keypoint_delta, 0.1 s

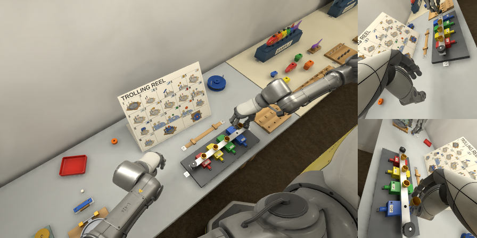R 281 837 563, 0 100 0, -99 0 -12, 18, tips 16 33 134, 26 68 135, 6 67 135, -11 47 60. L -93 821 329, 0 100 0, -39 0 -92, 40, tips 14 -22 134, 26 -78 136, 7 -79 135, -11 -43 71. Base. Camera 952, 0 81 58, 100 1 0

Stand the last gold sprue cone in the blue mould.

R497516497484500498514500501t499514496i499493498m500494497r500500500 L500500500499500496502500504t500500500i500500500m500500500r500500500 B500500500
